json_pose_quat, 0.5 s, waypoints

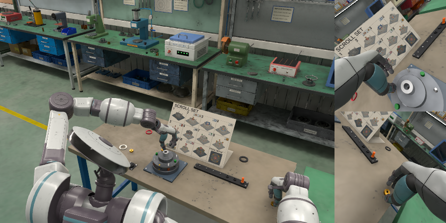R 565 -680 44, 0 1 -100, 99 16 0, 30, tips 21 33 154, 33 83 155, 9 83 155. L 749 -75 108, 0 0 -100, -81 58 0, 33, tips 21 -31 153, 34 -84 154, 9 -84 154. Base. Camera -526 -457 1104, 83 25 -50, 29 -96 0
{"right": {"position": [0.565, -0.680, 0.044], "rotation": [0.001, -0.647, -0.763, -0.004], "gripper": 0.030, "thumb": [0.021, 0.033, 0.154], "index": [0.033, 0.083, 0.155], "middle": [0.009, 0.083, 0.155]}, "left": {"position": [0.749, -0.075, 0.108], "rotation": [0.002, 0.457, -0.889, 0.000], "gripper": 0.033, "thumb": [0.021, -0.031, 0.153], "index": [0.034, -0.084, 0.154], "middle": [0.009, -0.084, 0.154]}, "base": [0.000, 0.000, 0.000]}

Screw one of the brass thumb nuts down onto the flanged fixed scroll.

{"right": {"gripper": 0.031, "middle": [0.009, 0.084, 0.155]}, "left": {"position": [0.737, -0.048, 0.096], "rotation": [0.001, 0.552, -0.834, 0.002], "gripper": 0.032, "thumb": [0.022, -0.031, 0.153]}}
